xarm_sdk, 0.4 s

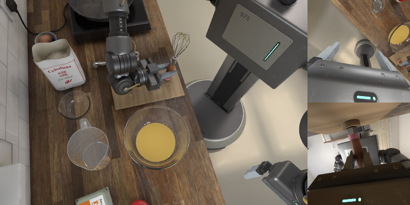R 375 -147 83, -91 32 -24, -34 -94 1, 24. L 558 298 292, 0 0 -100, 0 -100 0, 110. Base. Camera 765 116 800, -31 -27 -91, -72 70 4
right.set_servo_cartesian([374.9, -147.4, 82.9, 176.9, 75.9, -22.7])
right.set_gripper_position(182)
left.set_servo_cartesian([558.4, 297.6, 291.7, 180.0, 0.0, 0.0])
left.set_gripper_position(850)
base.move(0.0, 0.0, 0.0)

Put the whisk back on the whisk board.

right.set_servo_cartesian([380.1, -150.2, 78.3, 179.7, 80.0, -20.0])
right.set_gripper_position(0)
left.set_servo_cartesian([558.6, 297.6, 291.5, 180.0, 0.0, 0.0])
base.move(-0.1, 0.0, 0.0)
